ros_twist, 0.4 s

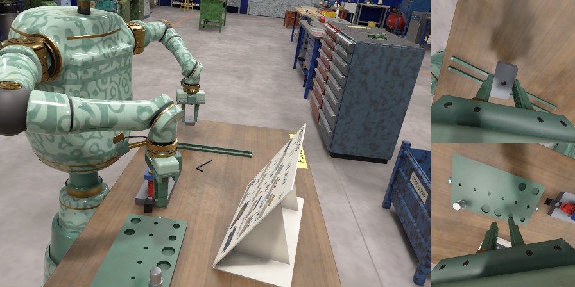R 442 -274 164, 0 0 -100, -70 71 0, 23. L 229 392 99, 1 0 -100, 87 50 0, 40. Base. Camera 786 -957 663, -28 87 -42, 94 34 9

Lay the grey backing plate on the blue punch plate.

right_twist: {linear: {x: 0.000, y: 0.000, z: 0.000}, angular: {x: 0.00, y: 0.00, z: 0.00}}
right_gripper: {position: 0.023}
left_twist: {linear: {x: 0.092, y: -0.201, z: 0.074}, angular: {x: -0.01, y: 0.00, z: -0.16}}
left_gripper: {position: 0.029}
cmd_vel: {linear: {x: 0.000, y: 0.000}, angular: {z: 0.000}}
